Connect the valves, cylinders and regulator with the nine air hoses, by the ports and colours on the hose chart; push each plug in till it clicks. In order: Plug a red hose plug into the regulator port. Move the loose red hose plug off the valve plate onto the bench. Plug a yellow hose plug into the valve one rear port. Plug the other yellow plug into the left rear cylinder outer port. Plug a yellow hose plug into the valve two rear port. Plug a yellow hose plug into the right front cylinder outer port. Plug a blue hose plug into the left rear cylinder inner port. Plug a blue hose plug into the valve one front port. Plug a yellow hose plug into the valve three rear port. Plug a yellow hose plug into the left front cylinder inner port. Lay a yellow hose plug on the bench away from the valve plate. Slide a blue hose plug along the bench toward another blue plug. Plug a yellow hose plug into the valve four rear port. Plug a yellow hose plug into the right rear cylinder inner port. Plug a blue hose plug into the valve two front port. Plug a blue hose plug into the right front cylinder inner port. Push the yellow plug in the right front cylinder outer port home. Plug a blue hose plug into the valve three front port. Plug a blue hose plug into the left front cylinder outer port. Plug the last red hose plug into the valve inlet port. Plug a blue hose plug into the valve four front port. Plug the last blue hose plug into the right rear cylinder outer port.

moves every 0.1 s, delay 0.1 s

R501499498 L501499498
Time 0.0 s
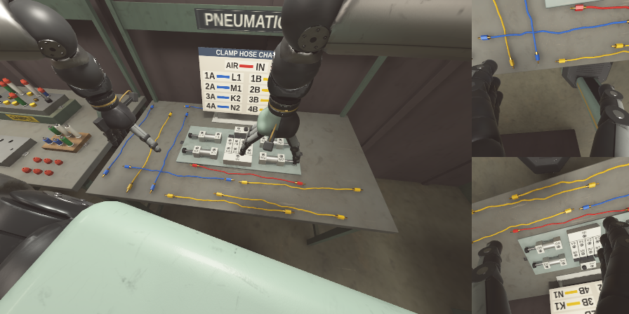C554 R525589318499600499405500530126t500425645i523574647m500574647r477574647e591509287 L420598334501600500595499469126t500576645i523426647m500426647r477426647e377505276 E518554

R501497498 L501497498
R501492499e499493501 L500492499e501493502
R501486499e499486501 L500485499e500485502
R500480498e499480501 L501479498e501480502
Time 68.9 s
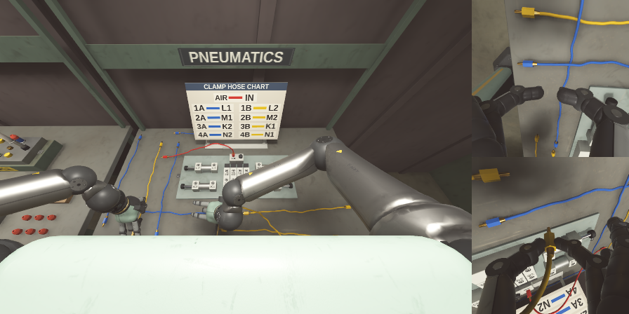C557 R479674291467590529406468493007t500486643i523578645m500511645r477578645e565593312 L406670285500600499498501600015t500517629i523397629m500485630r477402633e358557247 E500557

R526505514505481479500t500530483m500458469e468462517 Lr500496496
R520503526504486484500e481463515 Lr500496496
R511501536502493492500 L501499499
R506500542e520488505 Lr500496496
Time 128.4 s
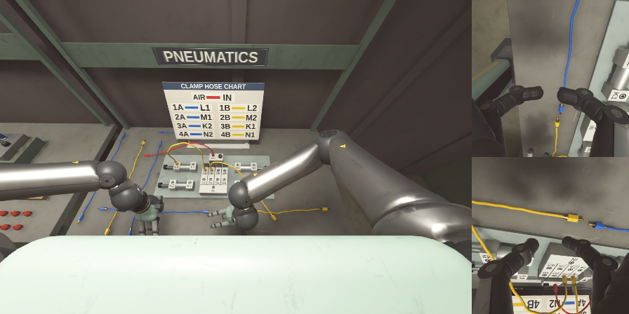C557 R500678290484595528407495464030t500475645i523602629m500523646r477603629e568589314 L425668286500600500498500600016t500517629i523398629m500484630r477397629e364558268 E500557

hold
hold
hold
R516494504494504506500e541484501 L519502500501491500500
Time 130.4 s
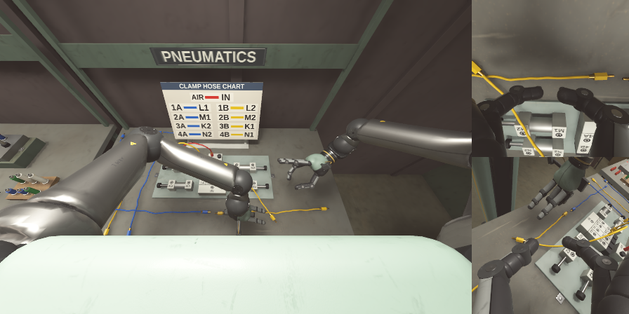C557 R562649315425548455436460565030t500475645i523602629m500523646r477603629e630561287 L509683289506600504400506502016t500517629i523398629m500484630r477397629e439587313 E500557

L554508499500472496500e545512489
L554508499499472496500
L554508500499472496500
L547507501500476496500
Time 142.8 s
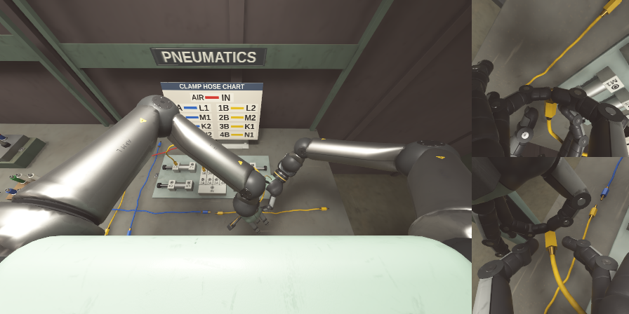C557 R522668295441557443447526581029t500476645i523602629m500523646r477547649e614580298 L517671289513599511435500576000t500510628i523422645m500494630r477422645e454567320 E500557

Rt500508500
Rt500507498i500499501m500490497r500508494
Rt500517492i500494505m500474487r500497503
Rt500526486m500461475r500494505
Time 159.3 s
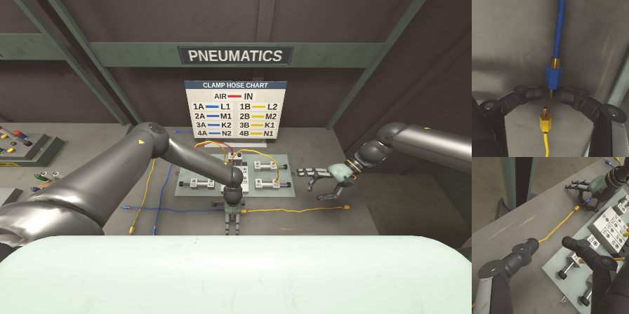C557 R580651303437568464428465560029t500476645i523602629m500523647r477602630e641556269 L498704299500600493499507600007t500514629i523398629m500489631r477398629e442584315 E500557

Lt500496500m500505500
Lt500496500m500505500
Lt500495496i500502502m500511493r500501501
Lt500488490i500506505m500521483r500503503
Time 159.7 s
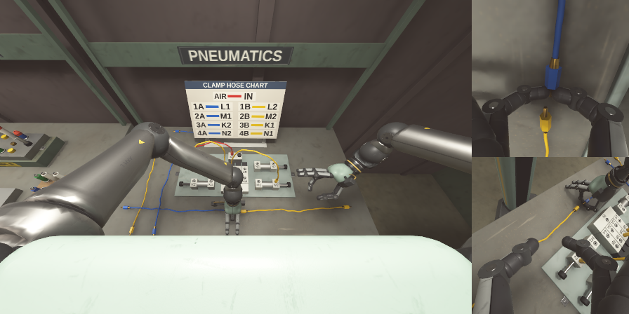C557 R580651303437568464428465560029t500476645i523602629m500523647r477602630e641556269 L498704299500600493499507600001t500511630i523398629m500492632r477398629e442584315 E500557

Lt500483485m500527474r500506505
L499498499t500484487i500506505m500525478r500506505
L499489499t500483488i500506505m500527478r500506505
L501478498501503499500i500507505r500506505
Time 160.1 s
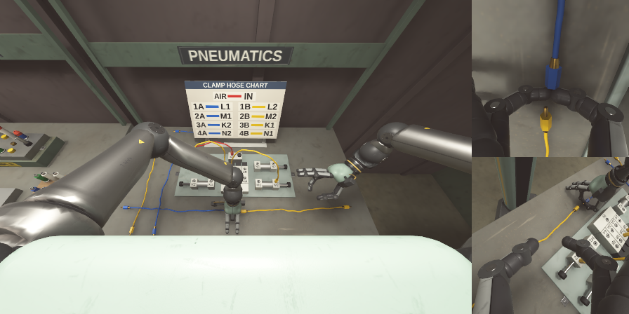C557 R580651303437568464428465560029t500476645i523602629m500523647r477602630e641556269 L498703298500600493499507600000t500509628i523404635m500494630r477403634e442584315 E500557

L507473495502510498500i500507505m500527477r500507505
L512474490502518497500t500483487r500507504
L517477486503525496500i500505503r500507504
L520480484505528496500r500507504
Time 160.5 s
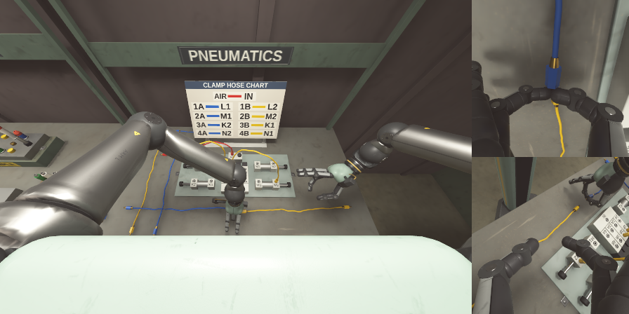C557 R580651303437568464428465560029t500476645i523602629m500523647r477602630e641556269 L503692296503600496518504598000t500509628i523411640m500494630r477412640e443578318 E500557

L521482484506529496500i500503502r500507504
L521483484506530496500i500503502r500507504e525484502
L521483484506530496500e526483501
L520482484507530497500i500501500r500504502e525486499
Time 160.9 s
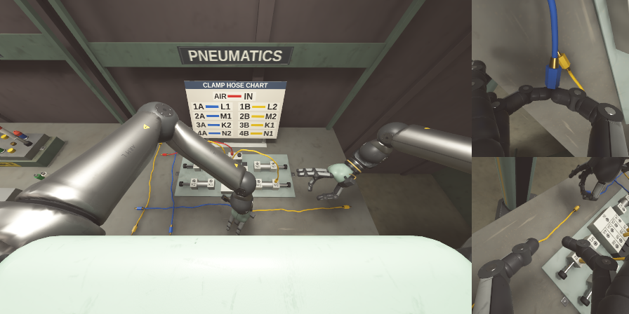C557 R580651303437568464428465560029t500476645i523602629m500523647r477602630e641556269 L512684289509600503559493580000t500509628i523415642m500494630r477419644e452571319 E500557

L521482483507529498500e519497497
L521482483508529498500e514505496
L522483484508530498500i500503501e514507495
L522484486509530499500e514510494
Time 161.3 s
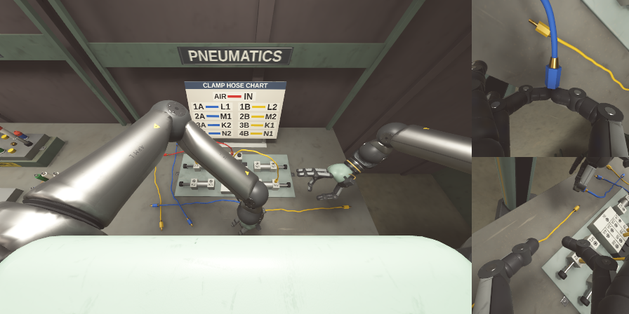C557 R580651304437568464428465560029t500476645i523602629m500523647r477602630e641556269 L521677283515599509587483546000t500509628i523416642m500494630r477422645e460569318 E500557

L524487493510529499500i500504502m500527476e512512493
R498499498 L525492499510529500500i500504502e512509494
R491502495 L526496506510529501500e511507495
R485504491 L527498510511528501500e508509495
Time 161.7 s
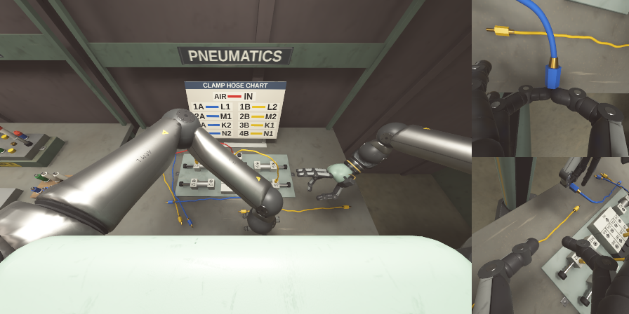C557 R580651303437569464428465560029t500476645i523602629m500523647r477602630e641556269 L532673281521597515598479501000t500509628i523421645m500494630r477422645e466573316 E500557

R482505490 L527499511511529501500e505512494
R481505490 L527499511512529501500e503514494
R481505489 L527499512512528502500e504514493
R482504489 L527499512512528503500e504514493
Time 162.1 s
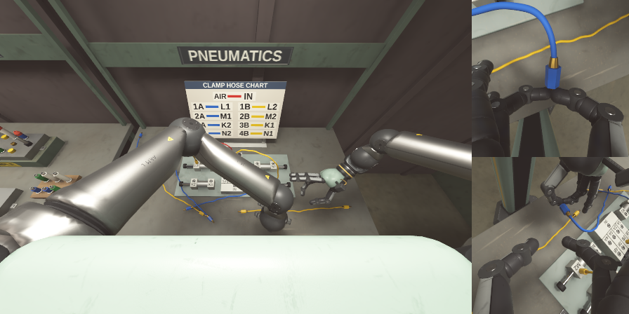C557 R572653299437568463428465560029t500476645i523602629m500523647r477602630e641557268 L545672287527594521589485457000t500509628i523422645m500494630r477422645e469578313 E500557

R482505489 L528499512513528503500e507510493
R483505490 L525499511513526503500e507508494
R489502493 L515499507508516502500e503505497
L504499502503506500500e500502499
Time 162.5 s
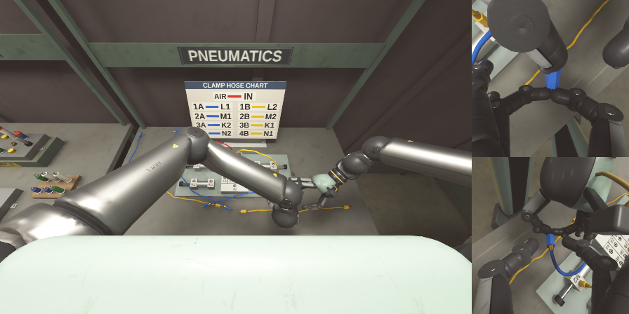C557 R565656295437568463428465560029t500476645i523602629m500523647r477602630e641559268 L556673293531591527566499425000t500509628i523422645m500494630r477422645e472583310 E500557

R498499499 L499499499501501499500
hold
hold
hold
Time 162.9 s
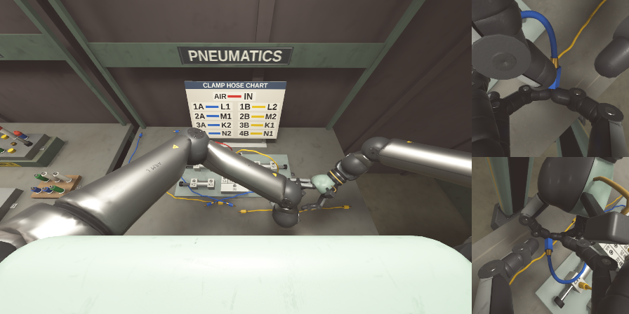C557 R565656295437568464428465560029t500476645i523602629m500523647r477602630e641559268 L557672294532591527565500424000t500509628i523422645m500494630r477422645e472583310 E500557

R500499498
L499499498
hold
hold
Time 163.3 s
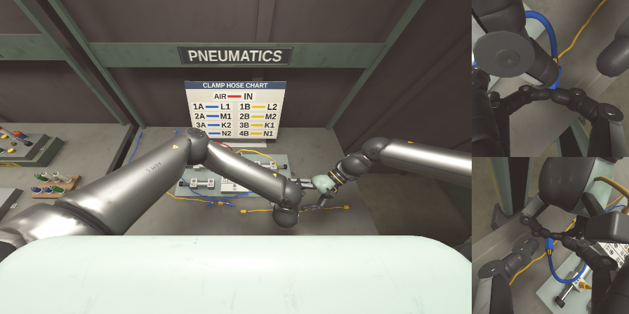C557 R565656295437568464428465560029t500476645i523602629m500523647r477602630e641559268 L556673293532591527565500424000t500509628i523422645m500494630r477422645e472584310 E500557

hold
hold
hold
hold
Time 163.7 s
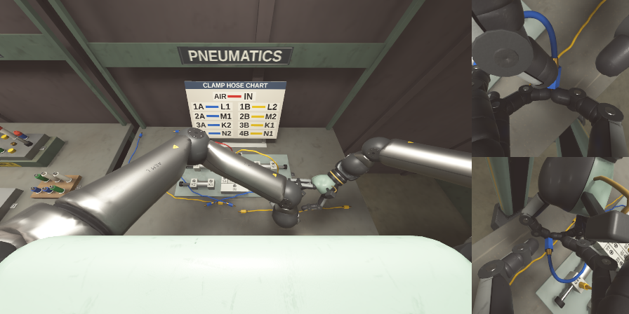C557 R565656295437568464428465560029t500476645i523602629m500523647r477602630e641559268 L556673293532591527565500424000t500509628i523422645m500494630r477422645e472584310 E500557

R497508500500499501500
R495516501
R494519502500500501500
R494519503500500502500
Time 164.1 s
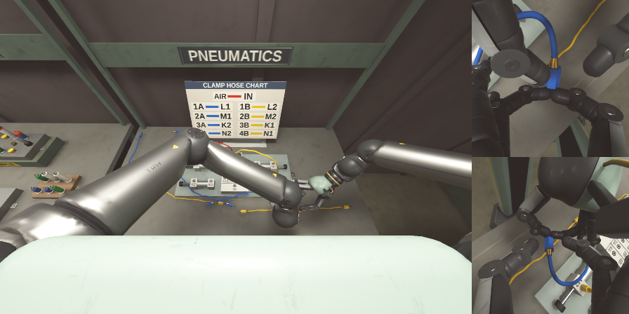C557 R563662296436567463428464559029t500476645i523602629m500523647r477602630e639562272 L556672293532591527565500424000t500509628i523422645m500494630r477422645e472584310 E500557

R494519502500499502500
R494518502
R496511500
hold
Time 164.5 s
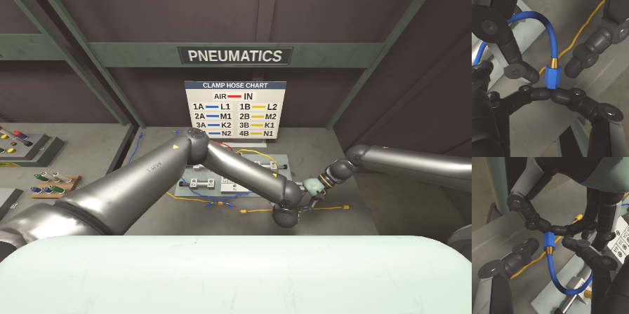C557 R562669296435566462428463559029t500476645i523602629m500523647r477602630e636566276 L556673293532591527565500424000t500509628i523422645m500494630r477422645e472584310 E500557

R499499499500500500500
hold
R499499499
Rt500502500m500498500
